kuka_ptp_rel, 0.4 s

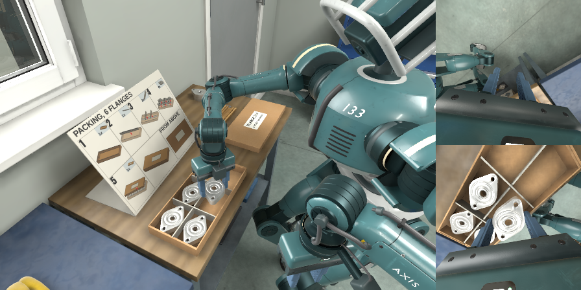R joints 73 22 -76 103 76 -101 153, 411 -38 74, -1 0 -100, -96 -27 1, 63. L joints 90 79 -73 133 102 -102 -34, 311 299 180, 0 0 -100, 100 0 0, 36. Torso joints 256. Base. Camera 515 496 679, -16 -76 -63, -98 21 0

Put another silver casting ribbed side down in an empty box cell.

R: PTP_REL {A1 -1.02, A2 -0.89, A3 -0.76, A4 -1.35, A5 -1.32, A6 1.12, A7 0.01}
R: GRIP(53.5)
L: PTP_REL {A1 -0.07, A2 0.11, A3 -0.03, A4 -0.06, A5 -0.05, A6 0.08, A7 -0.18}
